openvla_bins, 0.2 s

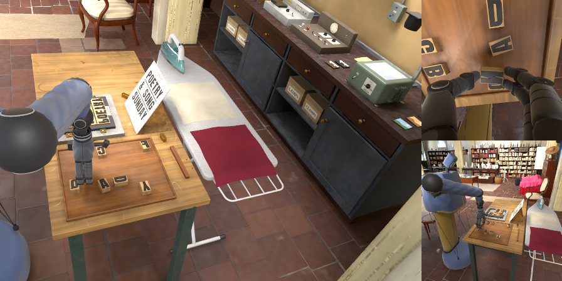R -459 119 1264, -18 73 65, 21 68 -71, 46, tips 0 -35 176, 15 34 178, -15 34 178. Base. Camera 1917, 18 -74 -64

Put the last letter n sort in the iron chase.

118 109 140 128 143 144 53 128 128 128 128 128 128 128 128 128 128 128 128
